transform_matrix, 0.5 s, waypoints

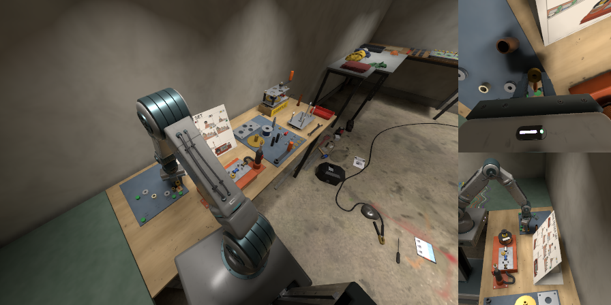R 517 105 44, 0 0 -100, -24 -97 0, 27. Base. Camera -9 108 765, 57 -37 -73, -54 -84 0
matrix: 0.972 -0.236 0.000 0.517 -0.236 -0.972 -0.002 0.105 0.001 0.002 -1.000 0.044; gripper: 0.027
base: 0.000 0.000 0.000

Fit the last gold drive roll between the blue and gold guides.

matrix: 1.000 -0.003 0.003 0.452 -0.003 -1.000 -0.003 -0.075 0.003 0.003 -1.000 0.116; gripper: 0.015
